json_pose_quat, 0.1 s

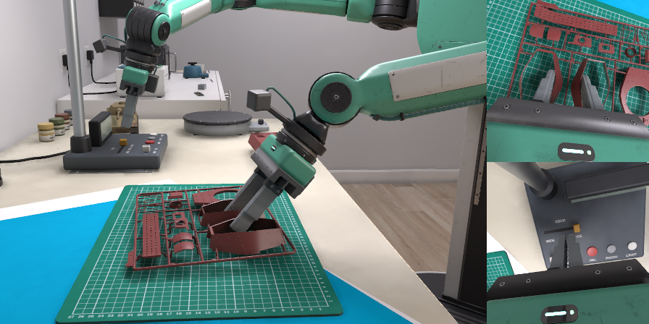R 656 -581 95, 18 -18 -97, -71 -71 0, 4. L 807 -123 39, 51 -39 -77, -61 -79 0, 42. Camera 1283 298 293, -73 -63 -26, -66 76 1
{"right": {"position": [0.656, -0.581, 0.095], "rotation": [0.051, 0.916, -0.378, 0.120], "gripper": 0.004}, "left": {"position": [0.807, -0.123, 0.039], "rotation": [0.109, 0.890, -0.301, 0.323], "gripper": 0.042}}

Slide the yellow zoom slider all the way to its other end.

{"right": {"position": [0.635, -0.563, 0.124], "rotation": [0.051, 0.917, -0.378, 0.120], "gripper": 0.044}, "left": {"position": [0.807, -0.123, 0.025], "rotation": [0.110, 0.890, -0.301, 0.324], "gripper": 0.037}}
